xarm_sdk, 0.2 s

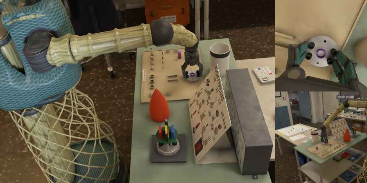R 802 52 38, 0 -1 -100, 98 -17 0, 83. Base. Camera 419 -1478 1349, 2 74 -67, 98 -14 -13
arm.set_servo_cartesian([801.9, 51.7, 38.2, 179.8, 0.6, 80.0])
arm.set_gripper_position(633)
base.move(0.0, 0.0, 0.0)

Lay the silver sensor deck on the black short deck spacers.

arm.set_servo_cartesian([802.1, 51.5, 50.0, 179.9, 0.6, 80.0])
arm.set_gripper_position(559)
base.move(0.0, 0.1, 0.0)
